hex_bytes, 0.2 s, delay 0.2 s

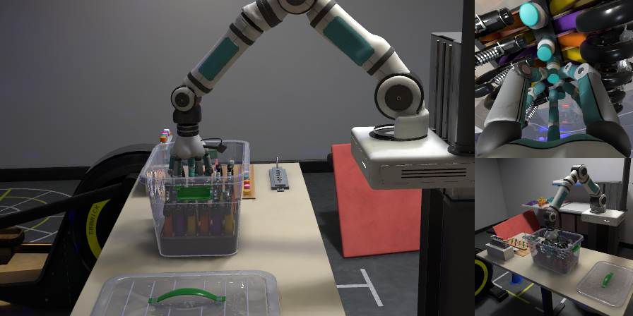R -148 576 1857, 0 100 0, -96 0 -29, 32, tips 0 -24 146, 23 -7 147, 14 20 146, -15 19 146, -23 -7 147. Base. Camera 718, -1 26 97, 100 3 0

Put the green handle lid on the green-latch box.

80080575D800800800C678007DB8008127F580780480E8017F381C8007F07F7807800800800
